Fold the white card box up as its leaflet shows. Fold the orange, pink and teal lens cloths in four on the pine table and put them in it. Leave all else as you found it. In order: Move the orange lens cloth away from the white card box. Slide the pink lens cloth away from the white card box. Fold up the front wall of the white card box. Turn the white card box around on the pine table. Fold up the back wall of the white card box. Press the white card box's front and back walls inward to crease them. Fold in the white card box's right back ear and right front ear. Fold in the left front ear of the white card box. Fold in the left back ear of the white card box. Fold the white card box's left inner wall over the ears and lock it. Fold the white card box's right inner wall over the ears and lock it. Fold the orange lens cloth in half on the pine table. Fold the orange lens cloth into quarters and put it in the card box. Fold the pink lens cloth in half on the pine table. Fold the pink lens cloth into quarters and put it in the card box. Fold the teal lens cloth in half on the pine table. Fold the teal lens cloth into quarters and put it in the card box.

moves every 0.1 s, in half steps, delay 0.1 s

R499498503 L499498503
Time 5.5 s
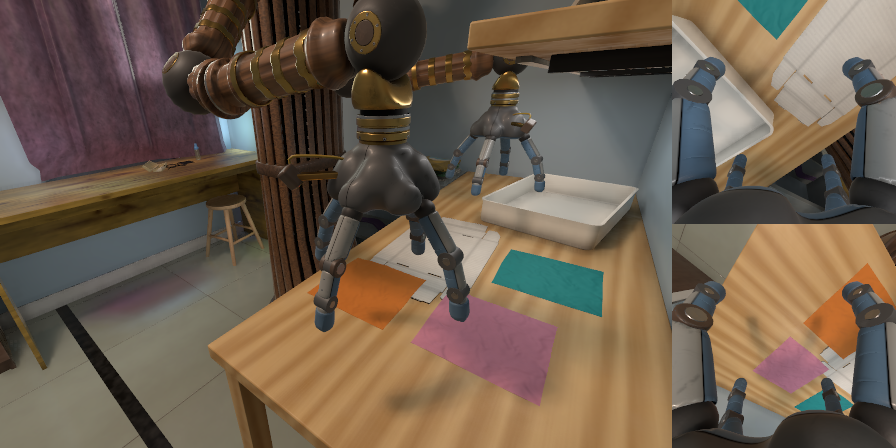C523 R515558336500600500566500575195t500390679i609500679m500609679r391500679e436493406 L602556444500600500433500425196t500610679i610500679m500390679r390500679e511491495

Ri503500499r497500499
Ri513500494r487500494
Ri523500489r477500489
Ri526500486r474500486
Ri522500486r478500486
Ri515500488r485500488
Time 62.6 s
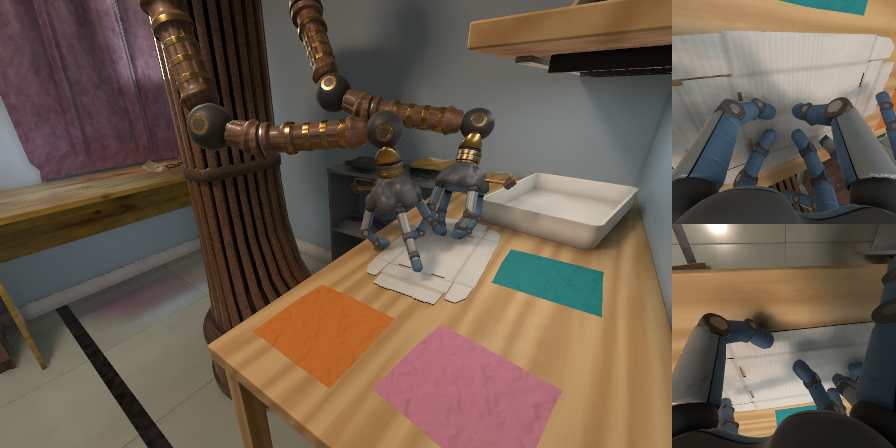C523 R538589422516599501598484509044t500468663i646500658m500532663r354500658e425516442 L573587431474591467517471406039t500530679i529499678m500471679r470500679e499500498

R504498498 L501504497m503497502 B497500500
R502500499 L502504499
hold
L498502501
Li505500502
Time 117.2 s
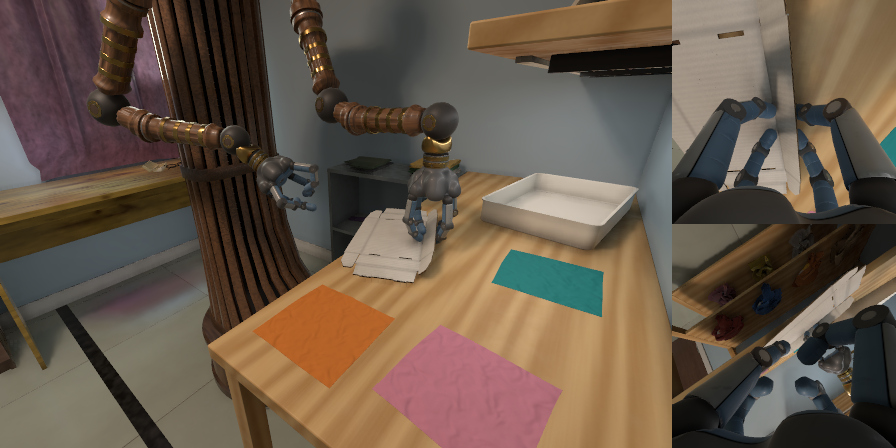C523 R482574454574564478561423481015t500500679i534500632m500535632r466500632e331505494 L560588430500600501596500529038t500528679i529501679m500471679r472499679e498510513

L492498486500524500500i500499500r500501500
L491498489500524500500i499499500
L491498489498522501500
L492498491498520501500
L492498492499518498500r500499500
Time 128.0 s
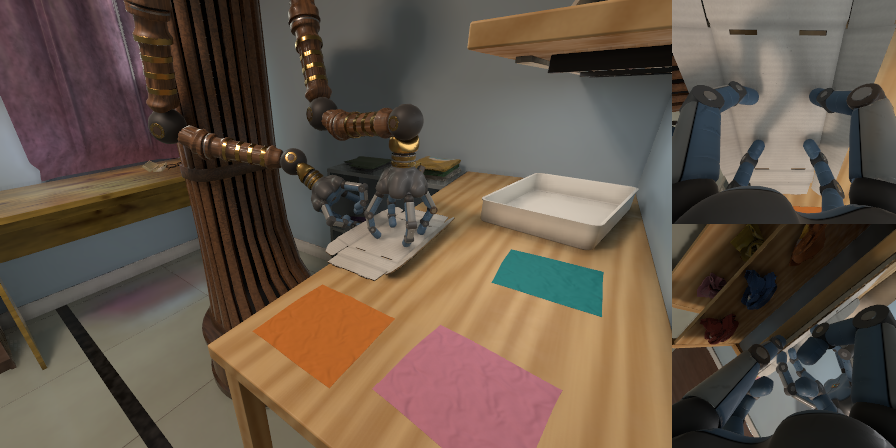C523 R517588453570558459550418471024t500491683i534500632m500535632r466500632e369520499 L542588437499600501599501512101t500560679i560500679m499440679r441500679e490517526

R505486496t500518490
Rt500519489 Lm503500501r493500501
Rt500521488
R503492501t500521487
Rt500521487
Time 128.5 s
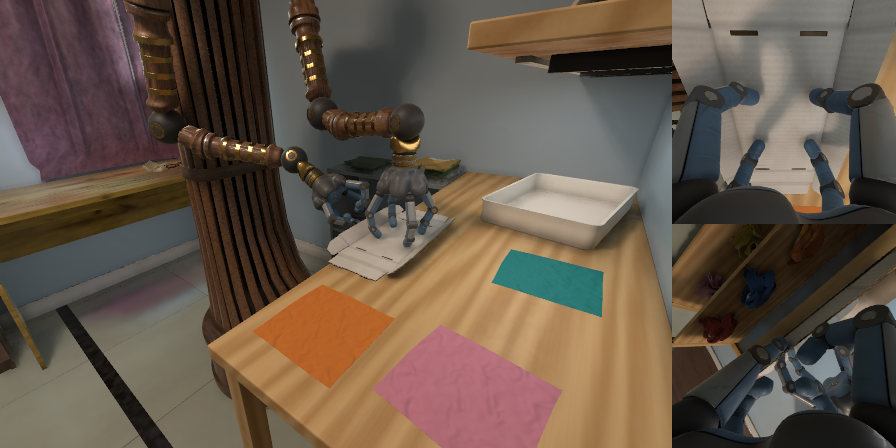C523 R518587452570558459550418471020t500495681i534500632m500535632r466500632e369520499 L542588437499600501599501512100t500560679i559500679m499440679r439500679e490517526

Rt500521487 Li500501501m504499501r495500501
Rt500520487
Rt500520487
R498494501 L496516506r496500501
hold
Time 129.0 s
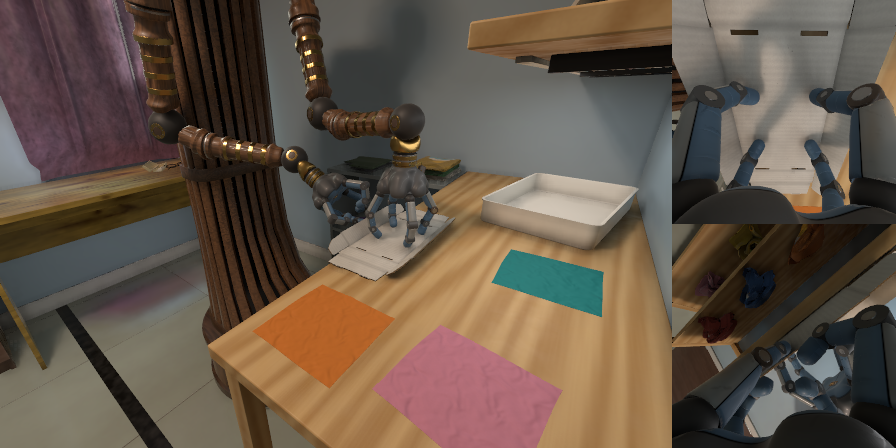C523 R518587453571558459550418471013t500502677i534500632m500535632r466500632e369520499 L542588437499600500599501512100t500560679i559501679m500441679r438500679e490517526

Rt500514490 Li501500501m504498500r497499500
Rt500512491 L497518503
Rt500511492 Li502499501r498499500
Lm502499500
L496516506m501499500r498499501
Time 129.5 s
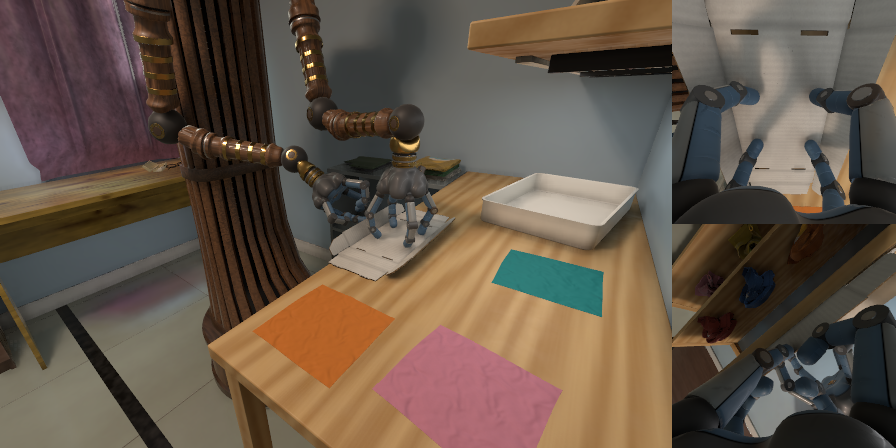C523 R518587453571558459550418471009t500506675i534500632m500535632r466500632e369520499 L542588437499600500599501512101t500560679i559501679m502440679r439500679e490517526

R500498500t500508494 L496518506r499499501
R503496497t500507495 Lm500499501
R505494496 Li502499501
R507494495t500506496 Lm499499501r500499501
R508494492 Li502498501r500498501
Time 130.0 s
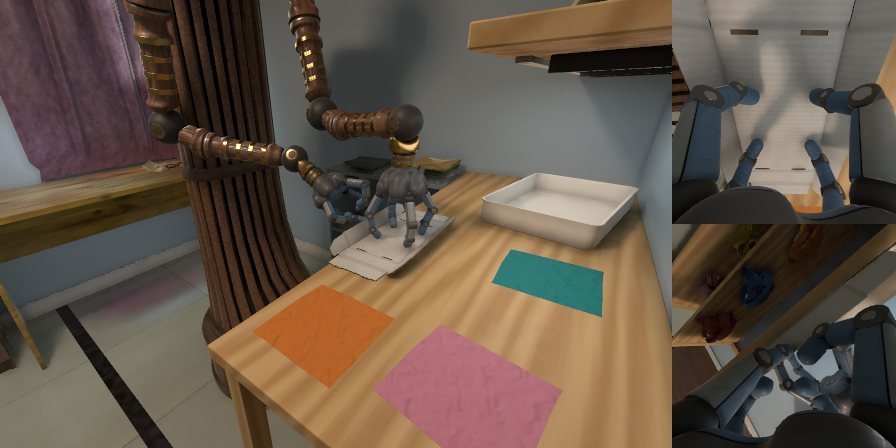C523 R519586452571557459550418471010t500505675i534500632m500535632r466500632e370520498 L542589437500600500599500512100t500560679i559501679m502440679r439501679e490517527

R509494492t500505497 Lm498499500
R509496492t500504498 Lr501498501
R511496491t500503498 Lt500499500
R511498491t500502499 Lm498499500
R511502491t500501500 Lm498499501r502498501
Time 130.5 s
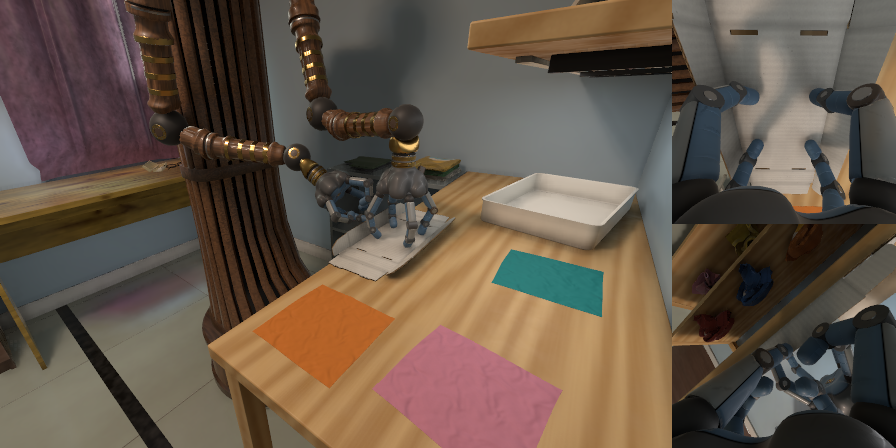C523 R521584450571557459549418471011t500504676i534500632m500535632r466500632e372521497 L542589437500600500599500511100t500560679i559501679m501440679r439501679e490517527

R511502491t500501500 Li503498501
R509504492t500499500 Lm498499501
R508506492t500502499 Lr502497501
Rt500500499 Lm497499500
Rt500498501 Lr503497501
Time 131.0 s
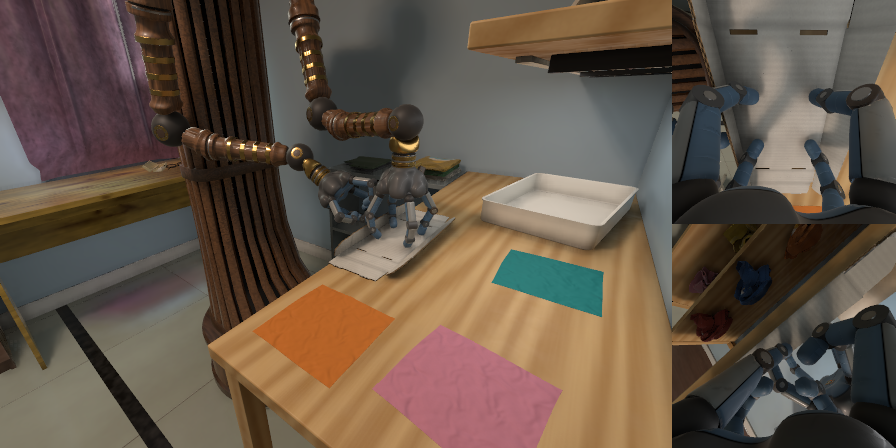C523 R523584449571557459549418471011t500504677i534500632m500535632r466500632e373522495 L542588437500600499599501511100t500559679i560500679m501440679r439501679e490517527

Li503498501
Rt500497502
R498504501t500496502 Lr503497500
R485506511 Lm499500500
R471508519t500496502
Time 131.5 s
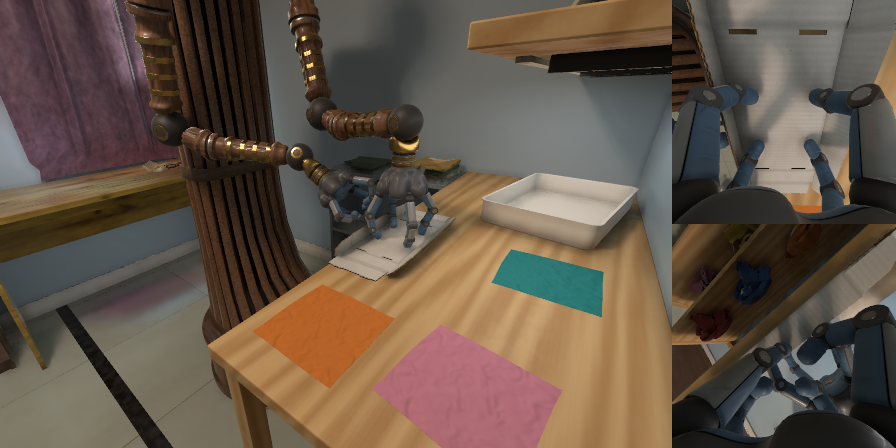C523 R522584449571557459549418471013t500502677i534500632m500535632r466500632e372521496 L542589437500600499599500511100t500559679i560500678m499439679r440500679e490517527

R463510525 Li502498502
R463508520501500502500t500497502
R467504514502500504500t500499501
R471500504502498506500t500501500 Lm500501500
R474498496504496509500t500502499 L496518506500500500500
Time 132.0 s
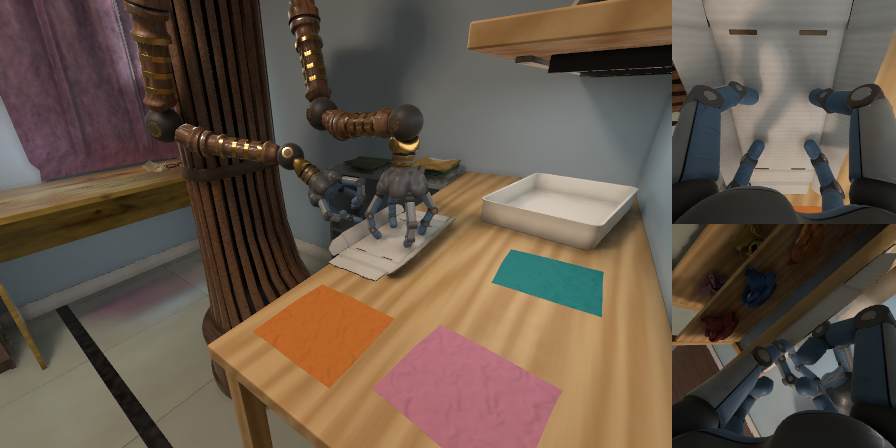C523 R514585454570559460551419470017t500498680i534500632m500535632r466500632e365519500 L542588437500600500599500511100t500559679i560500679m499439679r439500679e490517527

R474496490505496511500
R467494484505496511500 Li502498501r504497500
R464492478505496511500 Lm501502500
R462490473506498513500
R460486467506498513500
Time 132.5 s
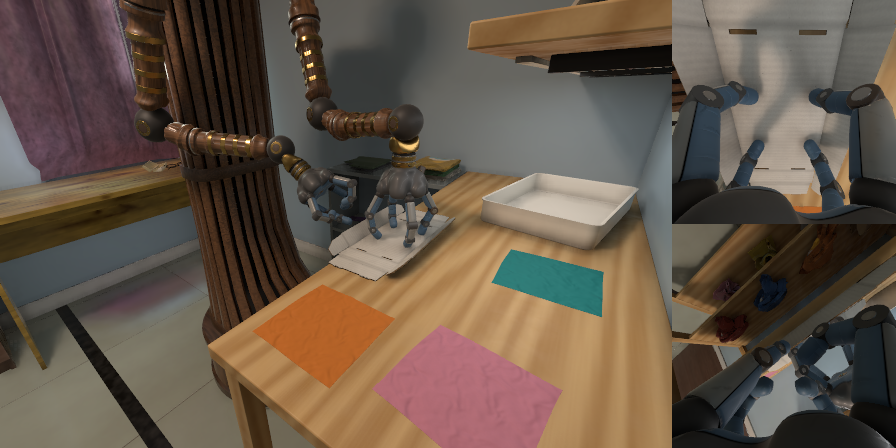C523 R505583449565568465560427469015t500500679i534500632m500535632r466500632e359518496 L542588436500600500599500512100t500559679i560500679m499439679r440500679e490517526

R456484463505496511500 Lm501502501
R454484459507496510500 Li501498502r503498500
R452482455507496510500
R453480453505496511500
R453480451505498511500 Li501497501r502499500
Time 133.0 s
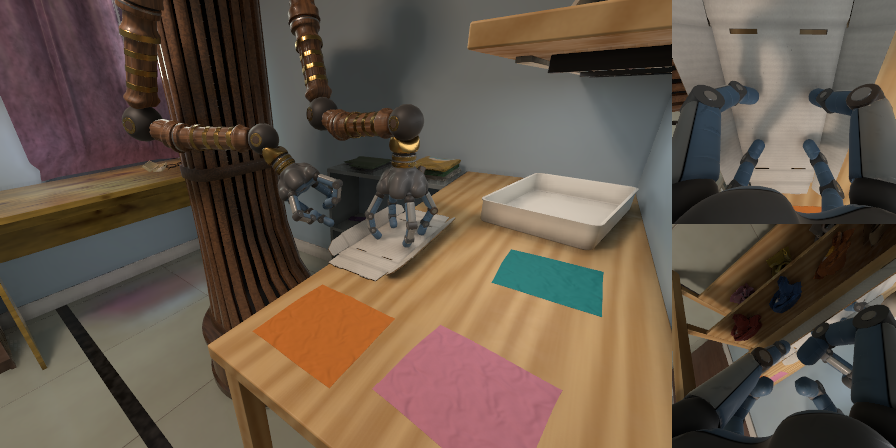C523 R492579437559576472569435468015t500500679i534500632m500535632r466500632e353516493 L542588436499600500599501511100t500559679i560501679m499440679r441499679e490517526

R454480450504498509500
R458480453504498509500
R459482457502498510500 Lm502502500
R465482459501498508500 Li501496501r501500501
R473486468502498506500
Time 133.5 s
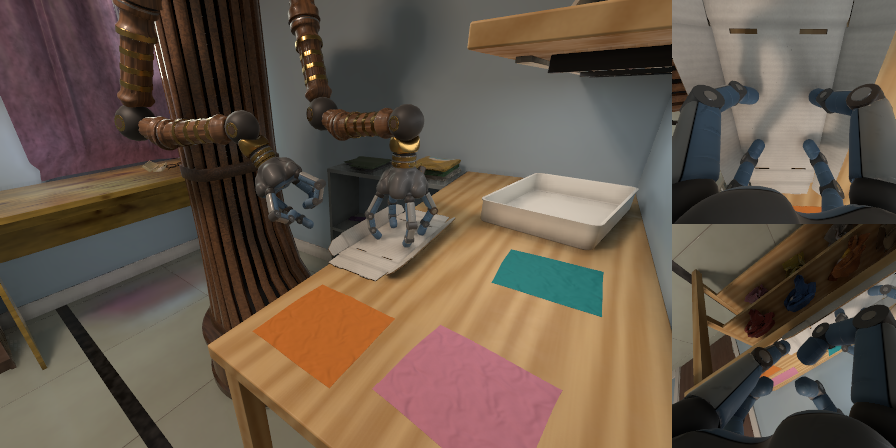C523 R480574425553581476574442467015t500500679i534500632m500535632r466500632e350516490 L542588436499600500599501511099t500559679i560501679m499440679r441499679e490517526

R487492484 Li500496501m502501500
hold
Lr500500501
hold
Lm502501499
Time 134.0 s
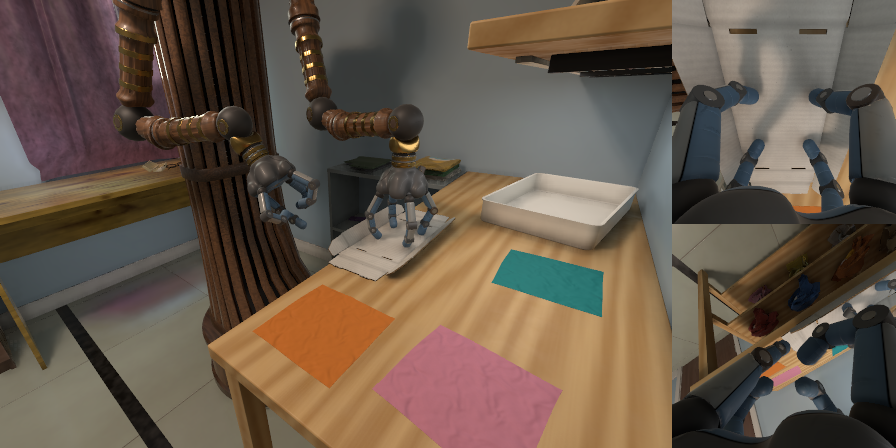C523 R478573422552582477575443467015t500500679i534500632m500535632r466500632e351516490 L542588436500600500599500511099t500559679i560500679m500441679r441499679e490517526

Lr500501500
Lr499501500
R500500500 Li500496500m499499500
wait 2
L498490505i500496501m498498501r500502501
L496478506t500501500
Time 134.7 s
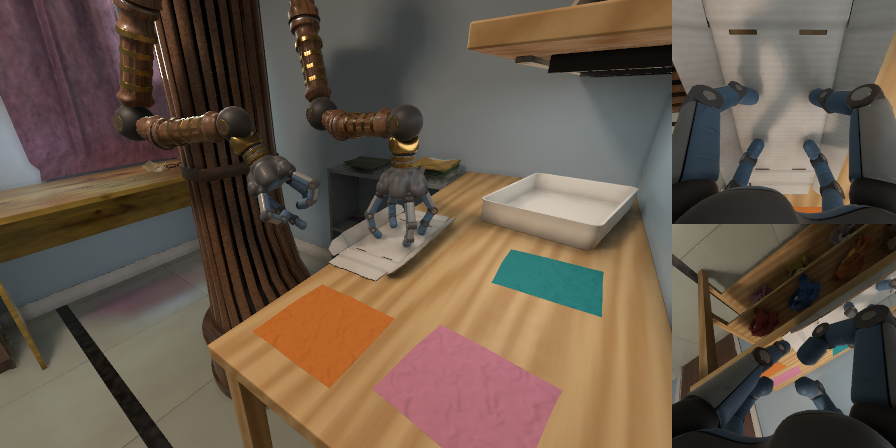C523 R478573422552582477575443467015t500500679i534500632m500535632r466500632e351516490 L542588437500600500599500511098t500559679i560499678m501441678r440499678e489518527

L499468503i500501500
L497464503500502500500i500503500r500499500
L497464503500512500500
L497470503500520500500i500502500
L496476502500522500500
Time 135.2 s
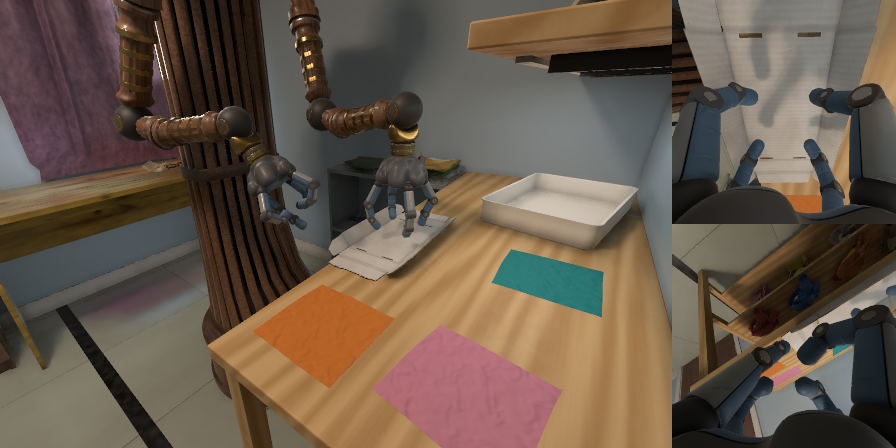C523 R478573422552582477575443467015t500500679i534500632m500535632r466500632e350516490 L541580437500600500600500505101t500560679i560499679m500440679r440500679e489518528

R501500502 L496480500500524500500
L496486500500524500500
L498490501500526500500
L499496503500526500500
L499498503500526500500
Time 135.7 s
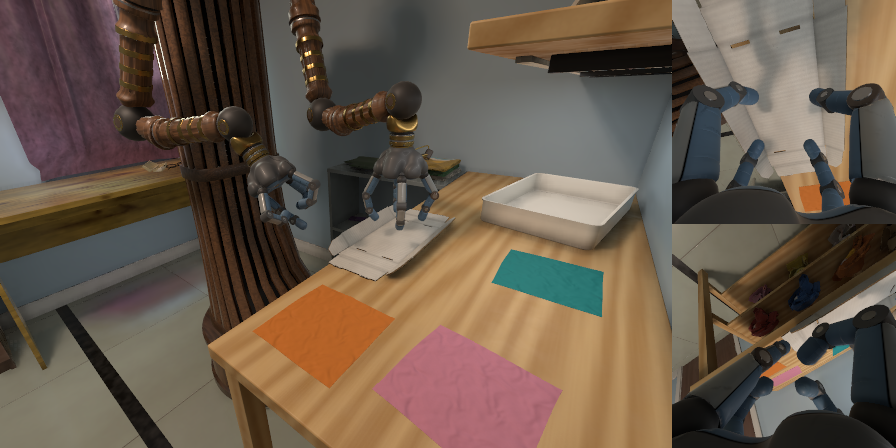C523 R478573422552582477575443467015t500500679i534500632m500535632r466500632e350516490 L541576437500600500598500482101t500560679i560500679m500440679r440500679e490518528

L499500503500526500500
L501500502500526500500
L501500502500524500500
L499500503498524501500
L499502503498524501500
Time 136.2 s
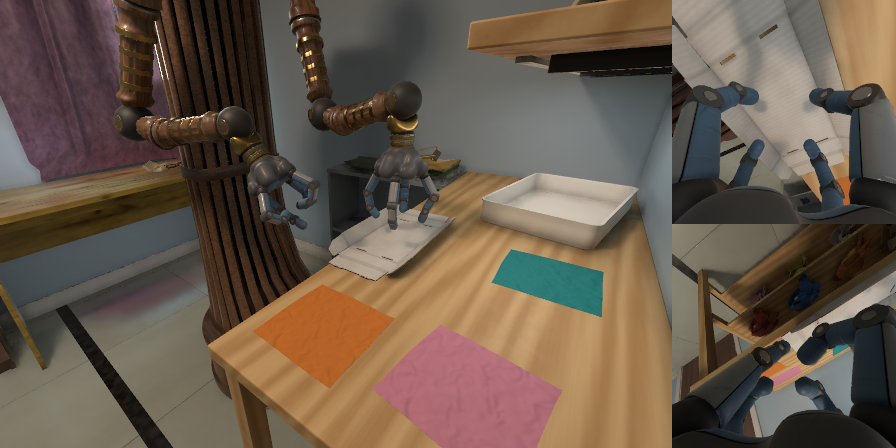C523 R478573422552582477575443467015t500500679i534500632m500535632r466500632e350516490 L541576437500600500591500459101t500560679i560500679m500440679r440500679e491518528

L499502503500522500500
L498500501500520500500
L498502501500518500500
L501502502500514500500
L502502504500512500500
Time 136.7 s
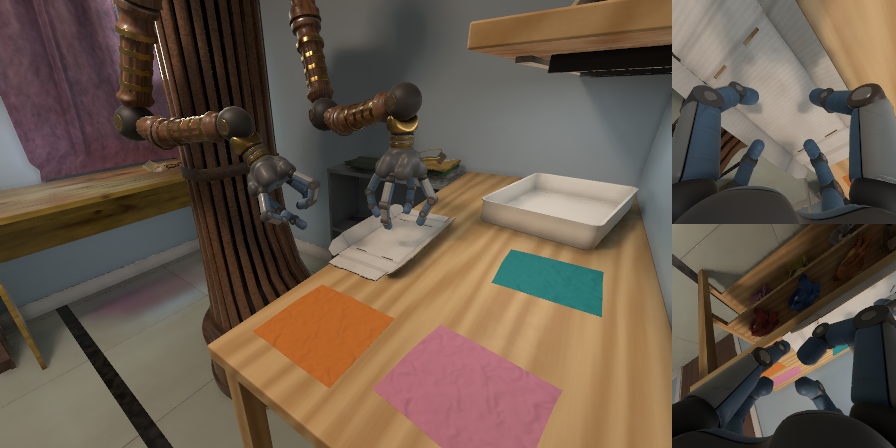C523 R478573422552582477575443467015t500500679i534500632m500535632r466500632e350516490 L540577437500600500581500441101t500560679i560500679m500440679r440500679e491518528

L500500504500508500500
L499500503
hold
hold
Lr499500500
Lt500512502i512500501m500488501r488500501
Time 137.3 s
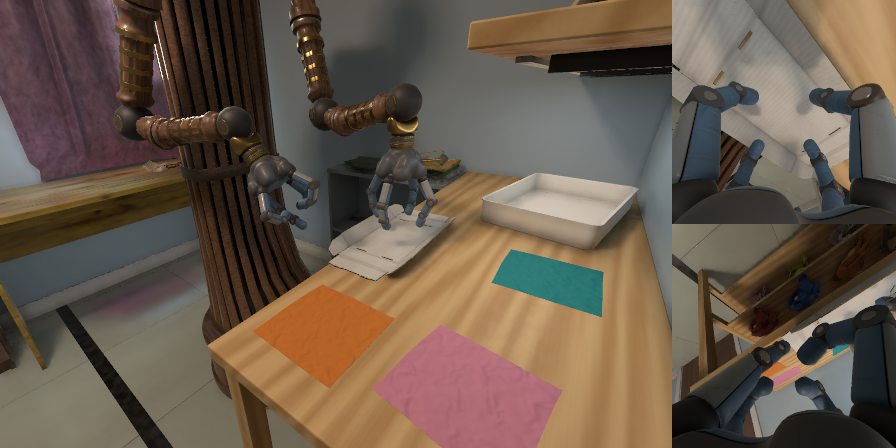C523 R478573422552582477575443467015t500500679i534500632m500535632r466500632e350516490 L541577437500600500578500438101t500560679i560500679m500440679r440500679e492518528

Lt500537501i538500500m500462500r462500500
Lt500558490i563500490m500438490r438500490
Lt500560480i561500483m500439483r439500483
Lt500540481i544500482m500456482r456500482
Lr478500488
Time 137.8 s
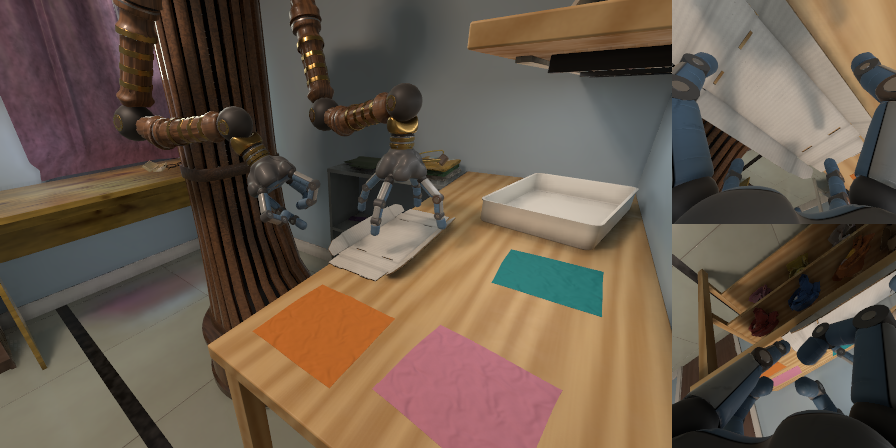C523 R478573422552582477575443467015t500500679i534500632m500535632r466500632e350516490 L541577437500600500578500438196t500625667i629500667m500370667r371500667e492518528

Lt500511492
Lt500508493
Lt500502497
Lt500492507i497500501m500503501r503500502
L499502503t500492507i490500504m500510504r510500505
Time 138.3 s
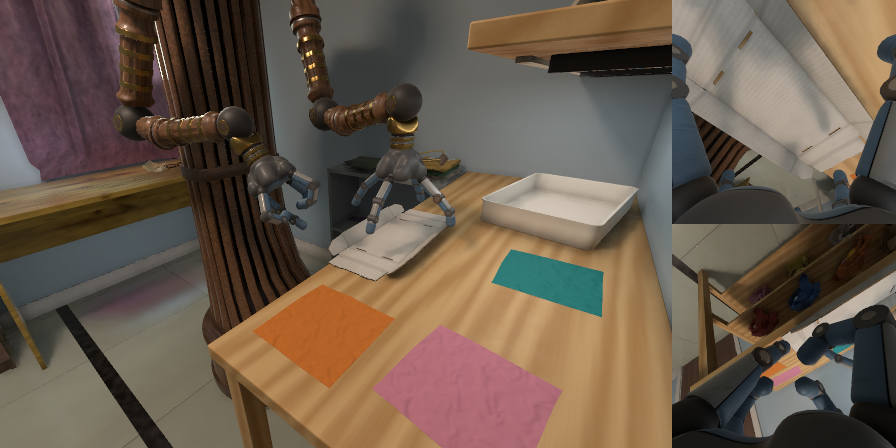C523 R478574422552582477575443467015t500500679i534500632m500535632r466500632e350516490 L541577437500600500578500438196t500635660i637500662m500362662r362500662e492518528

L499506503t500489509i487500507m500513507r513500508
L501508502t500495504i490500506m500510506
L501510502t500496503i496500503m500504503r503500501
L500510500t500500499i497500501m500503501r505500502
L498512501t500495502i489500505m500511505r512500506
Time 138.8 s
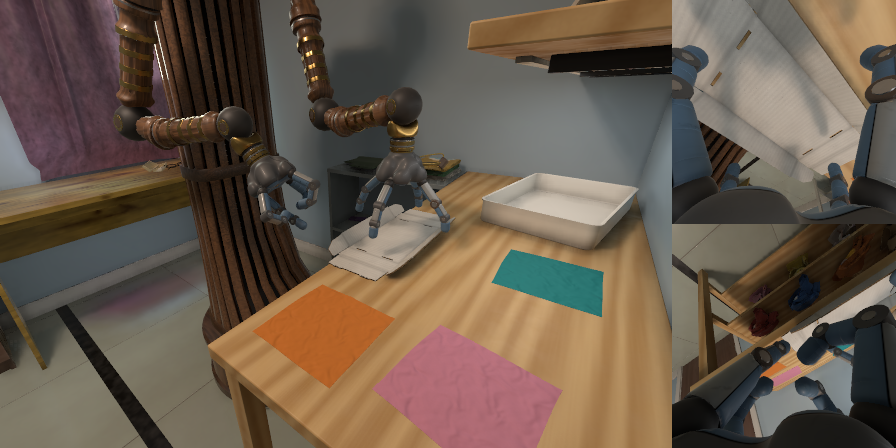C523 R478574422552582477575443467015t500500679i534500632m500535632r466500632e350516490 L541580437500600500578500438196t500625669i625500669m500375669r375500669e492518528

L499512503t500500499i498500501m500502501r501500501
L499514503t500495503i492500504m500508504r506500503
L501514502t500491504i486500505m500514505r512500504
L500512500t500489505i484500506m500516506r515500505
L500510500t500504498i509500496m500491496r492500496
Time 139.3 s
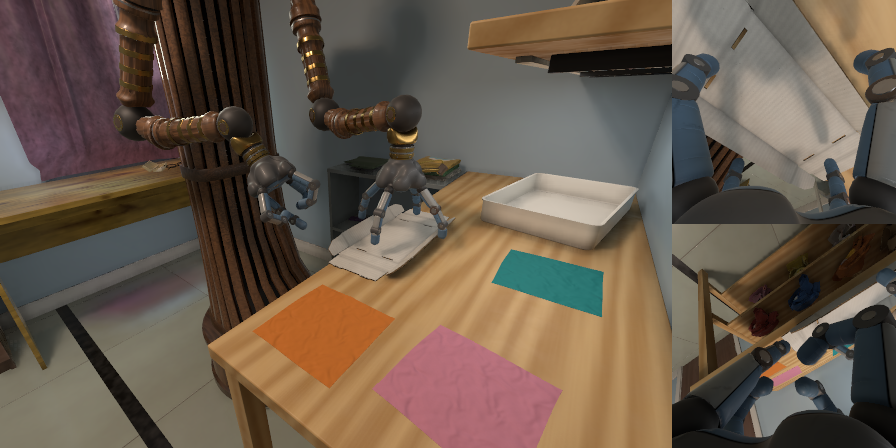C523 R478573422552582477575443467015t500500679i534500632m500535632r466500632e350516490 L541584437500600500578500438196t500615673i608500676m500391676r390500675e492518529

L501510502t500509497m500484494
L501510502r486500495
L499506503m500494497
L499502503m500499499
hold
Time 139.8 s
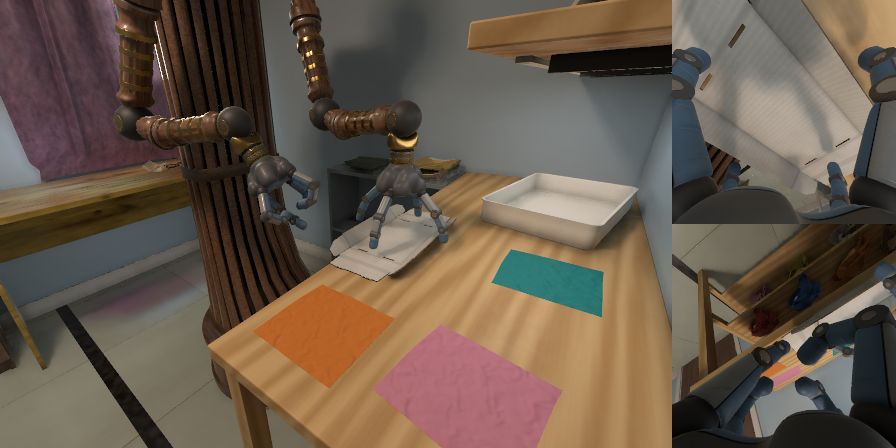C523 R478574422552582477575443467015t500500679i534500632m500535632r466500632e350516490 L541586437500600500578500438196t500624670i623500670m500376670r376500670e492518529

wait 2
Lt500495503i498500502m500502502r504500503
Lt500490506i493500505m500508505r510500506
Lt500487508i489500508m500512508r513500508
Lt500490506i488500507m500512507r513500506
Lt500495502i487500505m500511505r512500504
